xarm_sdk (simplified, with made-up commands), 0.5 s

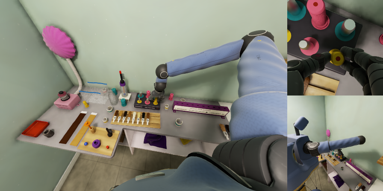R 671 -335 117, 36 -11 -93, -16 -99 5, 17, tips 0 -19 176, 15 20 178, -15 21 178. Head -19 44. Camera 133 -34 756, 68 -23 -70, -33 -95 0
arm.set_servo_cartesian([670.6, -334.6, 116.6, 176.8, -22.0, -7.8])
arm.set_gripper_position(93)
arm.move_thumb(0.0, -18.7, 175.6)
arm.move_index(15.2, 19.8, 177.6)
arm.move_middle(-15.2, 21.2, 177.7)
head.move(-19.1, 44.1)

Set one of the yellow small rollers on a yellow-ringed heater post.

arm.set_servo_cartesian([671.1, -334.3, 118.1, 176.8, -22.0, -7.7])
arm.set_gripper_position(140)
arm.move_thumb(0.0, -23.6, 175.7)
arm.move_index(15.2, 24.8, 177.7)
arm.move_middle(-15.2, 26.2, 177.6)
